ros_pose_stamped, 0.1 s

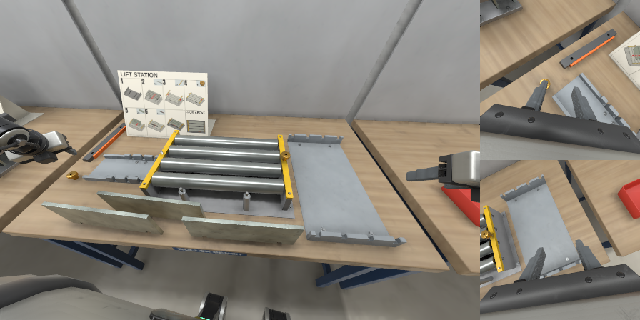R 400 -342 231, 55 -4 -83, -7 -100 0, 60. L 382 687 123, 41 45 -80, 74 -67 0, 48. Base. Head 11 46. Camera 119 16 502, 68 14 -72, 20 -98 0
right_pose: {position: {x: 0.4000, y: -0.3417, z: 0.2312}, orientation: {x: 0.957, y: -0.036, z: 0.287, w: 0.010}}
right_gripper: {position: 0.0595}
left_pose: {position: {x: 0.3817, y: 0.6868, z: 0.1226}, orientation: {x: -0.866, y: -0.384, z: -0.291, w: 0.129}}
left_gripper: {position: 0.0476}
base: {forward: 0.0000, left: 0.0000, turn_left: 0.000}
head: {pan: 0.200, tilt: 0.801}

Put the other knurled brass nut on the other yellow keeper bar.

right_pose: {position: {x: 0.4001, y: -0.3418, z: 0.2310}, orientation: {x: 0.957, y: -0.036, z: 0.287, w: 0.010}}
left_pose: {position: {x: 0.3731, y: 0.7255, z: 0.0996}, orientation: {x: -0.854, y: -0.411, z: -0.287, w: 0.138}}
